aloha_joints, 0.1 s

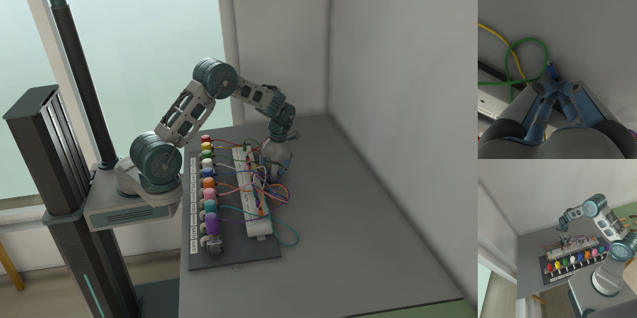R joints 59 -83 44 91 -12 49 138, 503 75 12, -13 10 -99, -27 -96 -6, 1, tips 0 -9 161, 9 0 160, 0 11 160, -10 0 161. Torso joints 581. Base. Camera 290 -1047 782, 7 85 -52, 98 -14 -10
[1.021, -1.441, 0.767, 1.591, -0.212, 0.849, 2.412, 0.01, 0.000, -0.009, 0.161, 0.009, 0.000, 0.160, 0.000, 0.011, 0.160, -0.010, 0.000, 0.161, 0.581, 0.000, 0.000, 0.000]

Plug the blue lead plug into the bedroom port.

[1.041, -1.478, 0.782, 1.559, -0.121, 0.844, 2.433, 0.00, 0.000, 0.006, 0.153, -0.009, 0.000, 0.151, 0.000, -0.007, 0.151, 0.008, 0.000, 0.150, 0.581, 0.000, 0.000, 0.000]
